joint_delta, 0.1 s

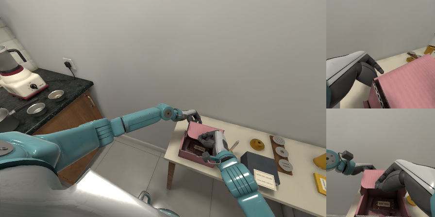R joints 12 17 -45 116 -10 -51 80, 439 13 981, 28 65 -70, 96 -20 20, 0, tips 14 40 125, 17 49 125, 6 43 69. L joints 40 23 -53 71 70 -30 27, 547 35 911, -9 -72 -69, -99 12 1, 6, tips 15 -32 124, 15 -62 125, 6 -43 74. Torso joints 412. Base. Camera 109 35 1468, 62 30 -73, 43 -90 0

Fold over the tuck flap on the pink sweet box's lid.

R450443497489378441555500t502510497i501494498m500501499 L467508510559360507621501t500501500i500499500m500500500 B500500500
